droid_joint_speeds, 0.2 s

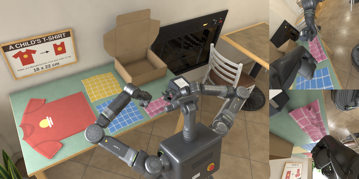R joints 122 72 -86 135 89 -45 -134, 514 -138 117, 82 57 -1, -22 30 -93, 0, tips 21 44 80, 17 48 124, 6 43 75, -10 40 66, -22 39 60. L joints 120 36 -73 106 111 -73 -7, 470 26 113, 0 0 -100, -15 99 0, 0, tips 21 -44 80, 17 -48 125, 6 -44 74, -10 -40 66, -22 -39 60. Torso joints 90. Base. Camera -236 574 1157, 59 -38 -71, -51 -86 4

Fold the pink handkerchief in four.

[-0.14, -0.10, 0.32, -0.42, 0.54, -0.65, 1.22, 1.00, 0.000, 0.000, 0.000, 0.000, 0.000, 0.000, 0.000, 0.000, 0.000, 0.000, 0.000, 0.000, 0.000, 0.000, 0.000, -0.01, 0.00, 0.00, 0.00, 0.00, 0.01, 0.00, 1.00, 0.000, 0.000, 0.000, 0.000, 0.000, 0.000, 0.000, 0.000, 0.000, 0.000, 0.000, 0.000, 0.000, 0.000, 0.000, 0.003, 0.000, 0.000, 0.00]
